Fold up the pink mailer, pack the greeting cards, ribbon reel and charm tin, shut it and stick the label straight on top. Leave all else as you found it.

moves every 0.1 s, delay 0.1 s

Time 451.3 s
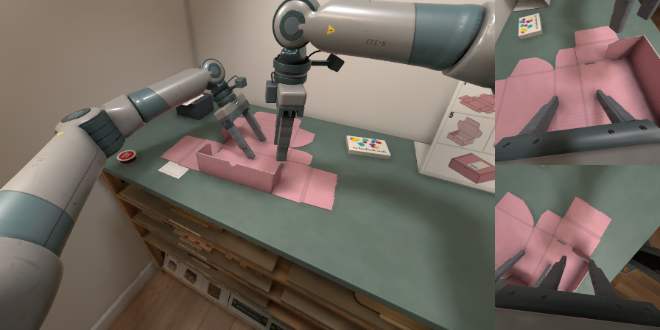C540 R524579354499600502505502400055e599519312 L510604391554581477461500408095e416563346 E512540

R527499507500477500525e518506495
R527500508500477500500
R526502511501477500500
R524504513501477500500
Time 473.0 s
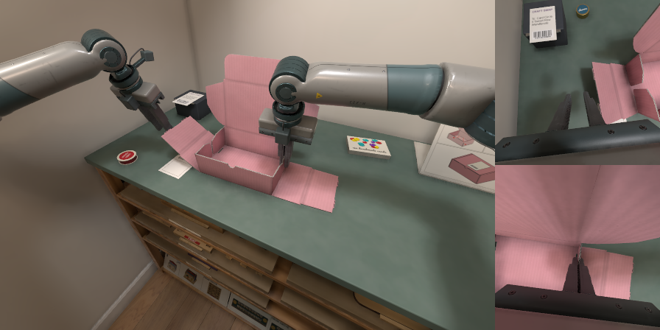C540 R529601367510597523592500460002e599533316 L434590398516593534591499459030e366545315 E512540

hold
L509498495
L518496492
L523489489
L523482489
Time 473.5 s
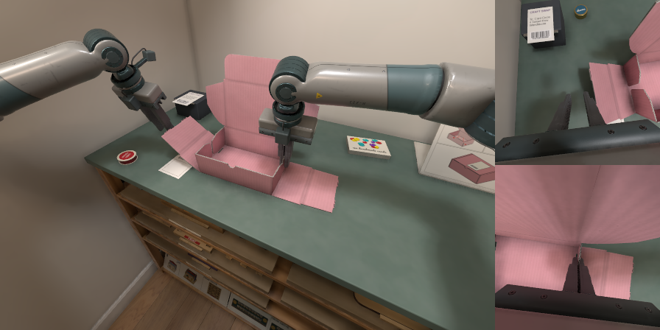C540 R529601367510597523592500460002e600533316 L438589397516593534591499459030e367544316 E512540

L523477489
L526477488
L533478485
L540480482e519483514
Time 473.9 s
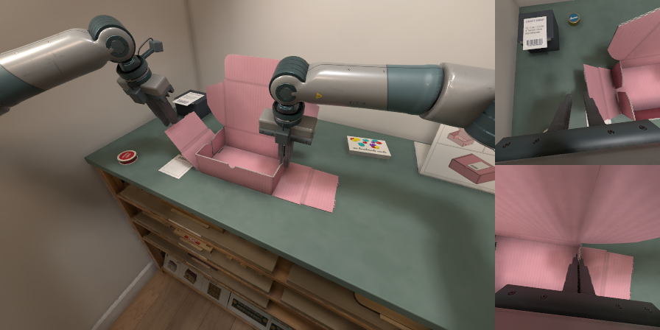C540 R529601367510597523592500460002e600533317 L445582393516592535591500459030e371541320 E512540

L543481480e522483516
L544483479e523484516
L540488480
L536492482500500500525
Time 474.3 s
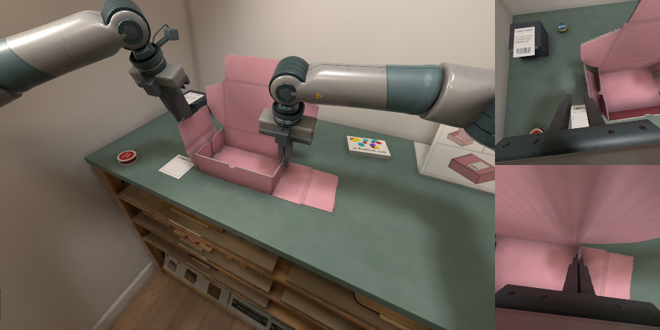C540 R529601367510597523592500460002e599533317 L459575387516593534591500459030e378535325 E512540

L528497487
L521503490
L519506492
L520509491
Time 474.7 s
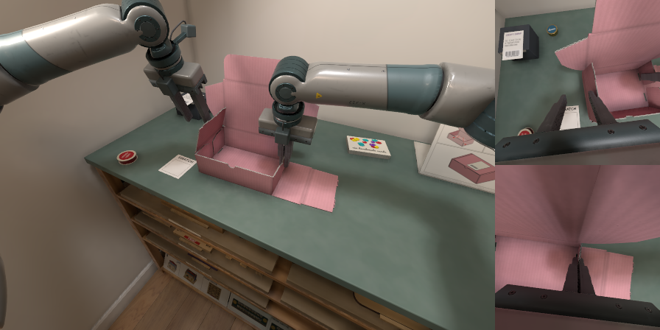C540 R529601367510597523592500460002e599533316 L468574383515593535591500459055e382534328 E512540

L521514490
L521518490
L518521492
L515524494
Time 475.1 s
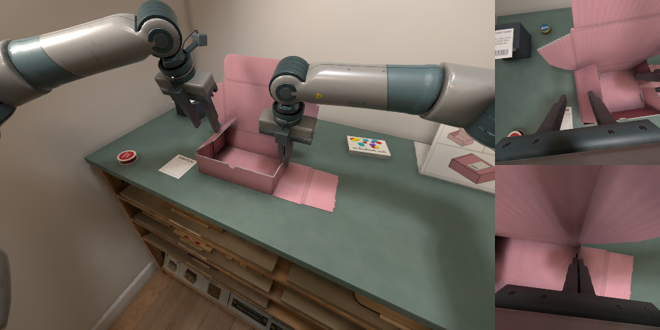C540 R529601367510597523592500460002e599533316 L475579380516593535591500459055e386535330 E512540

L512523499e507508506
L509521503499501500497
L506519504
L502520503500500500500
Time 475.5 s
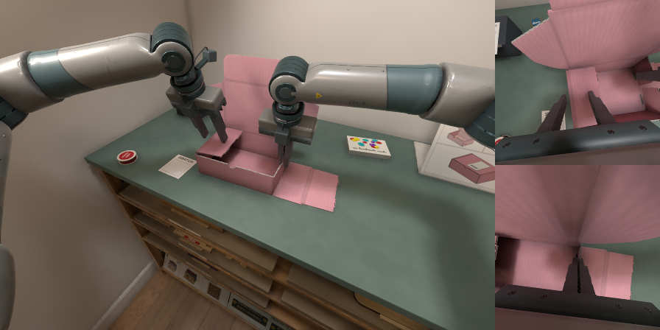C540 R529601367510597524592500460002e599533317 L478587379516593534591500459052e388538332 E512540

L499521502
L497521502500500500493
L496520502500500500500
L496519502500500500492
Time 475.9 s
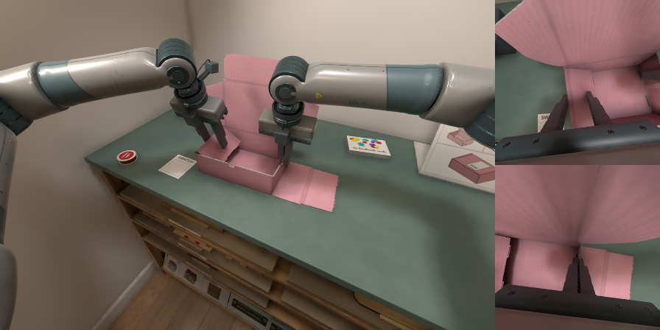C540 R529601367510597524592500460002e599533317 L478594380516593534591499459045e386542332 E512540

L495517502
L495516501500500501489
L496511501
L499508500500500500494
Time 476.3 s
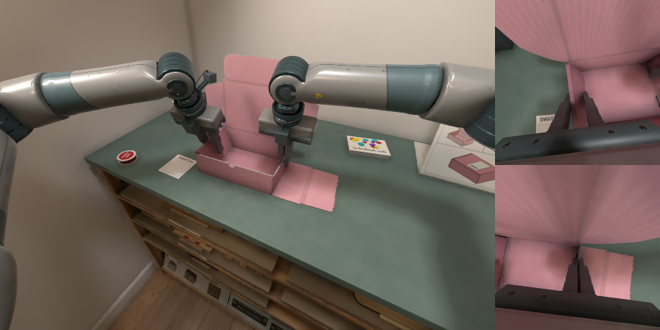C540 R529601367510597524592500460002e599533317 L476599381516593534591499459027e385545332 E512540

L498504501
L497503501499500500490
L496502502499500501490
L496501502500500502490
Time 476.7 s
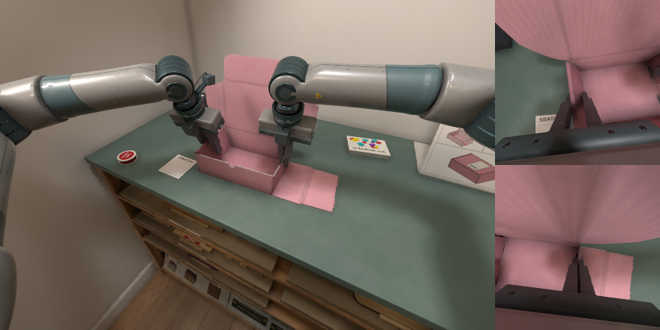C540 R529601368510597524592500460002e599533317 L476599381518592534591498459023e384545331 E512540

L496501502501500502490
L496500502501501502490
L496500501501500502490
L497500501501500503490
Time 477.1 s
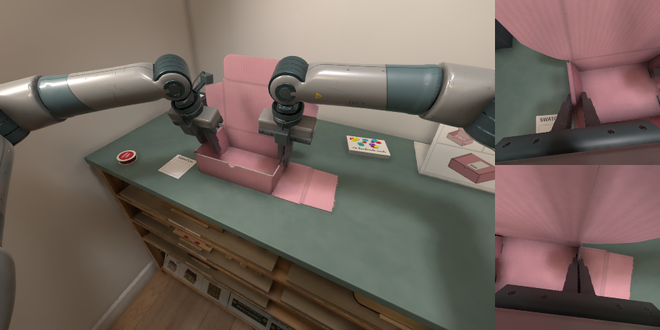C540 R528601367510597524592500460002e599533317 L475599382518593533591497459020e383545331 E512540

L497500500501500503490
L498501500501501503491
L498501500501501502491
L499501500501501502492
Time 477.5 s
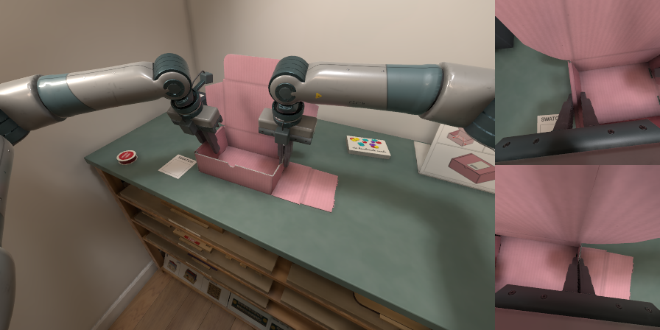C540 R528601367510597524592500460002e599533317 L475599382517593534591498459017e383545331 E512540

L499501500501501502492
hold
hold
hold
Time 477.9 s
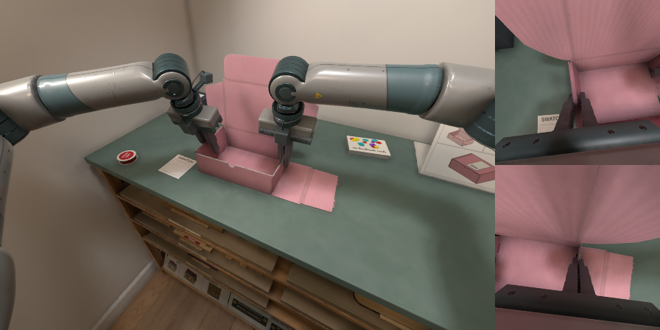C540 R529601367510597524592500460002e599533317 L475599382518593534591498459015e383545331 E512540

hold
L499500499
L499499499
L499498499
hold
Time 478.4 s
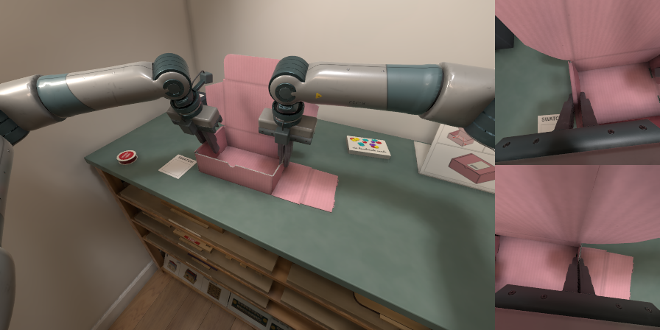C540 R528601367510597524592500460002e599533316 L474598382517593534591498459014e383545330 E512540

hold
hold
L500498499
L500496499
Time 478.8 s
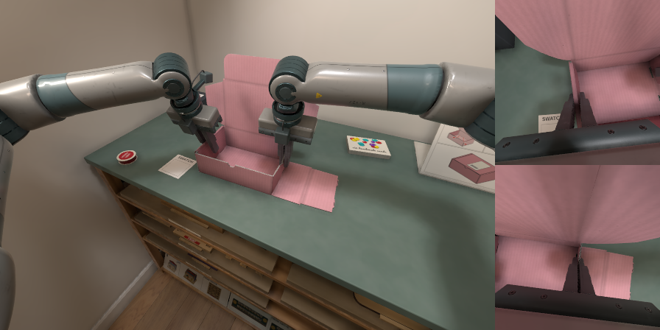C540 R528601367510597524592500460002e599533316 L474598382517593534591498459012e384545330 E512540

L501496499500500501490
hold
L502498499500501500495
hold
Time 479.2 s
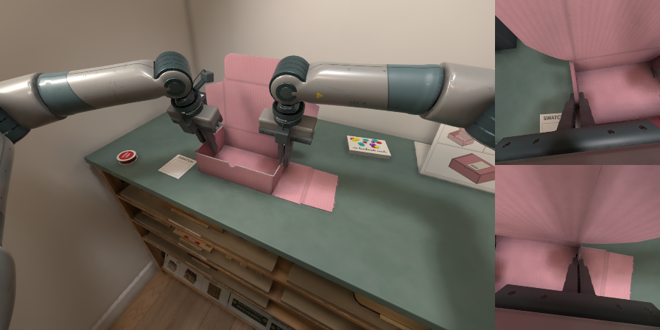C540 R529601367510597524592501460002e600533316 L474598382515593534591500459009e384544331 E512540

hold
L502498499
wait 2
L502503499
L502509499
L502513499e499505500
L502517498
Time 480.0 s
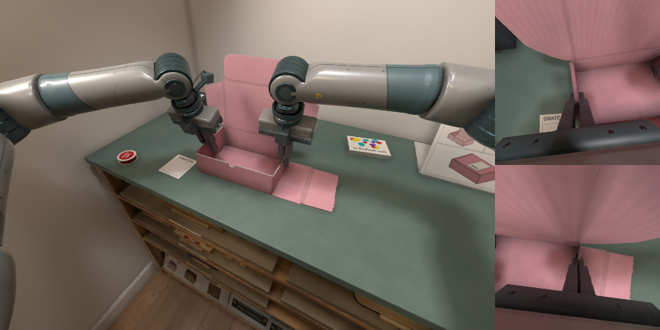C540 R529601368510597524592500460002e599534317 L474599382515593534591500459009e384544331 E512540

L502522498
L502527498
L502527498
hold
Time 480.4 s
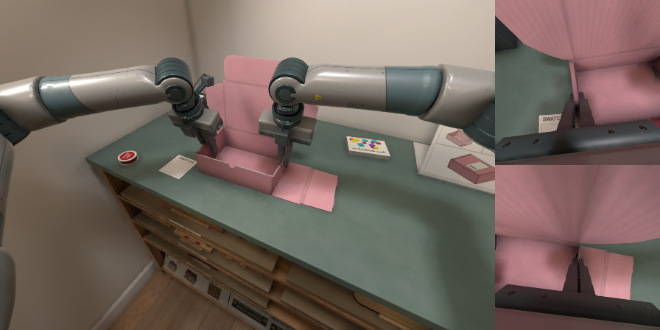C540 R529601368510597524592500460002e599534318 L474600383516592536591500459010e383546331 E512540

hold
hold
R501504499 L502514499
R501503499498500501533 L502510499
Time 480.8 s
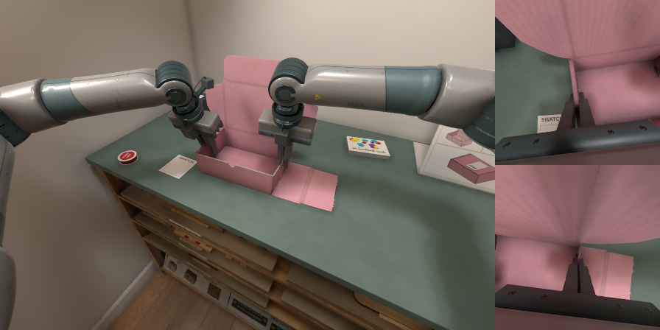C540 R529601368510596524592500460002e599534318 L474601383516592536591500459009e384546332 E512540

L502509499
R501501500
hold
R500497500
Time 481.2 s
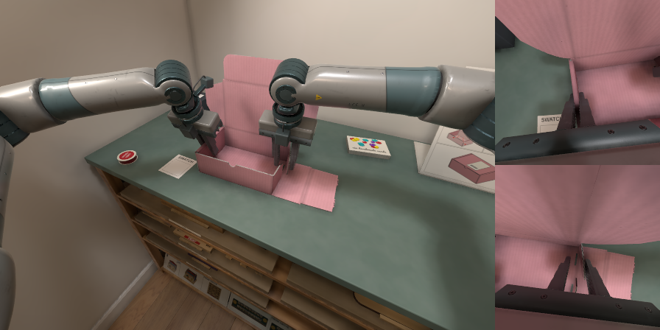C540 R529602367510597523592500460036e599534317 L474601382516592536591500459009e383546331 E512540

R498493500506501501500
R495488500512502501500
R494484500516502501500
R492483500517503502500
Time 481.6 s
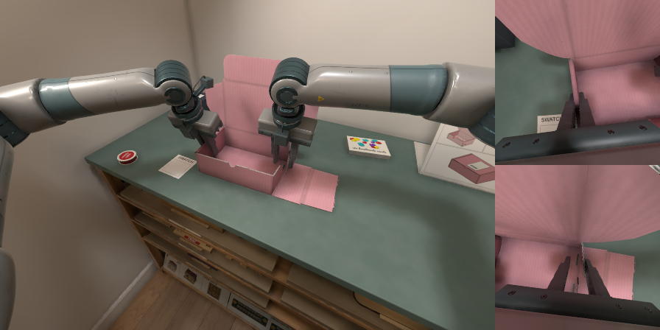C540 R527599368509594533591505459036e601532316 L474601382516592536591500459009e383546331 E512540

R489487502515502508500
R485491504512501513500
R484495509508500512500
R483497513
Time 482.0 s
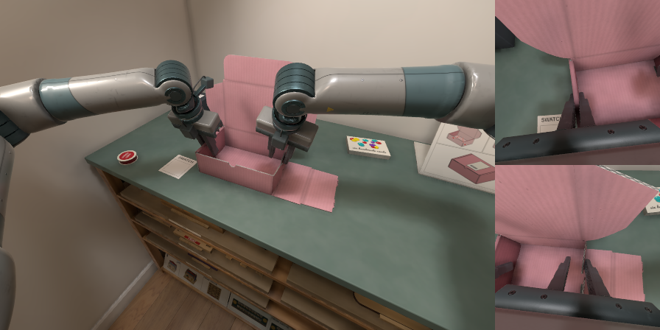C540 R523595369500588547589521459036e604532314 L474601382516592536591500459009e383546331 E512540

R483499516501500503500
R485500518
R489500518
R493500516
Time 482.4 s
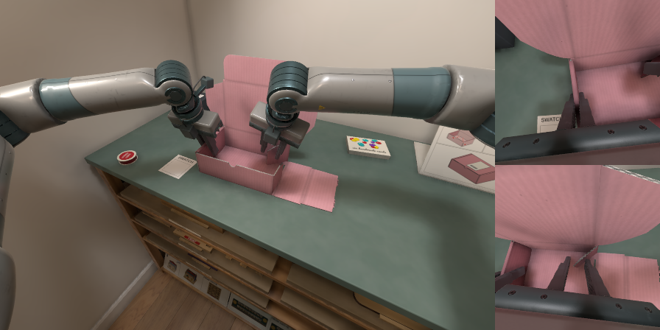C540 R517595375498588547588524459036e599534317 L474601382516592536591500459009e384546331 E512540

R497500512
R499500509
hold
R501498499
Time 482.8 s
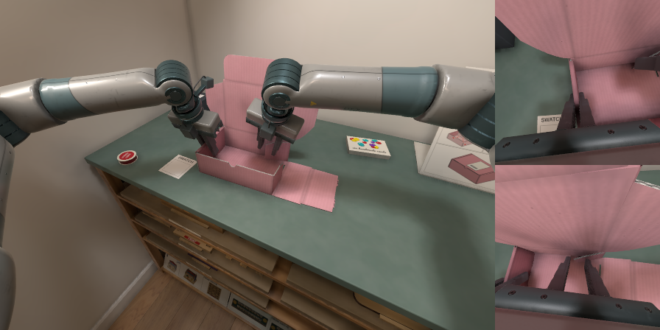C540 R516595378498588547588524459036e597534317 L474601382516592536591500459009e384546331 E512540

R506488484
R510476468
R514463462496498500500
R517458463490496500500
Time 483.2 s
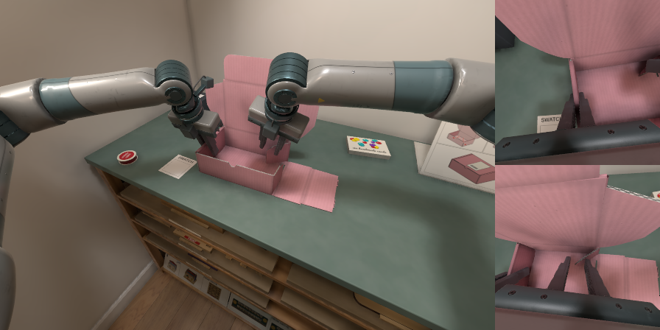C540 R519588370498588547588524460035e602530315 L474601382516592536591500459009e384546331 E512540

R527465466486495500500
R537478467484494500500
R546492468484494500500e538499479
R550503469484494500540
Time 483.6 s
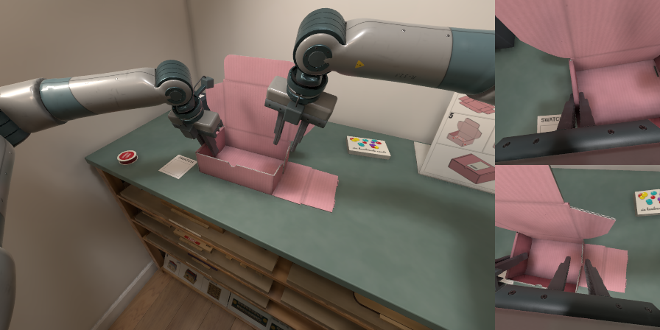C540 R530579359495595532591517462035e612525309 L474601382516592536591500459009e384546331 E512540

R550514470484494500540
R547523471484494500537
R542532473485494499500
R537537476485494499500
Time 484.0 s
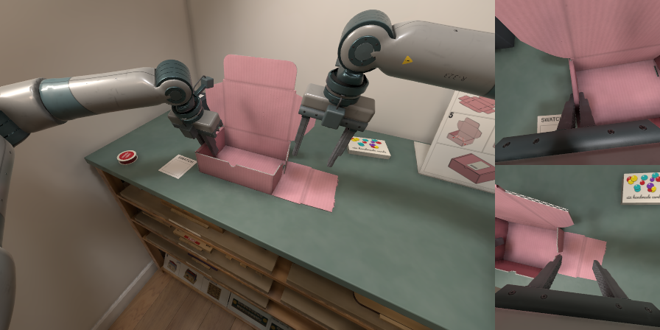C540 R546586350494599514594510466080e624531302 L474601382516592536591500459009e383546331 E512540

R527538482488496499500
R518535489492497500500
R509528494
R504522497498499500500e504510499
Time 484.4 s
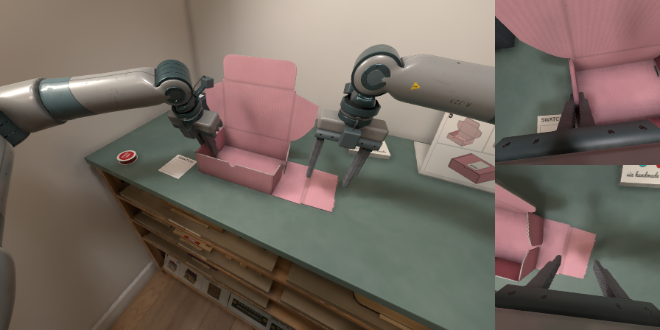C540 R553598345494600503595507469080e630539300 L474601382516592536591500459009e383546331 E512540

R501515499e500506501
R500511500
R500507500
hold
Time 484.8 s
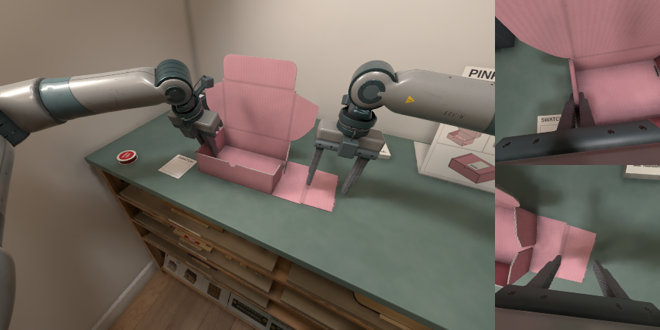C540 R553602345494600502595506470080e630541300 L474601382516592536591500459009e383545331 E512540

R501501499
hold
hold
hold
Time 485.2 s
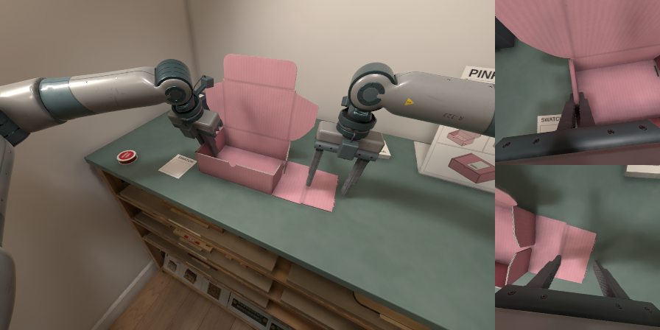C540 R553603345494600502595506470080e630541300 L474601382516592535591500459009e384545331 E512540

R500503501
R499506502
R499509503
R498509504
R497507504
